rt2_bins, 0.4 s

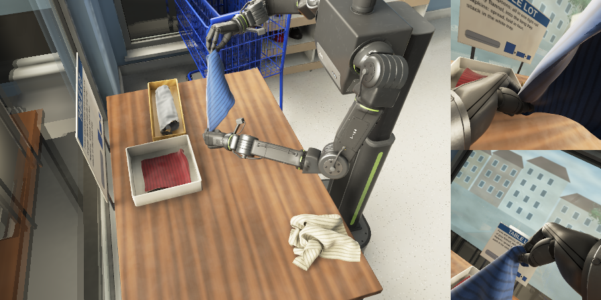R 485 -120 1230, 59 36 -72, 73 14 67, 0, tips 11 32 105, 16 41 105, 4 39 106, -11 38 102, -23 40 92. L 527 -65 926, 7 -91 -41, -100 -5 -7, 0, tips 12 -32 106, 14 -43 106, 3 -40 106, -11 -39 102, -24 -40 92. Base. Camera 633 936 1906, -11 -67 -74, -98 20 -3

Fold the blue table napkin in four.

0 128 126 125 128 130 130 255 128 128 128 128 128 128 128 128 128 128 128 128 128 128 128 127 136 130 134 127 128 255 128 128 128 128 128 128 128 128 128 128 128 128 128 128 128 128 128 128
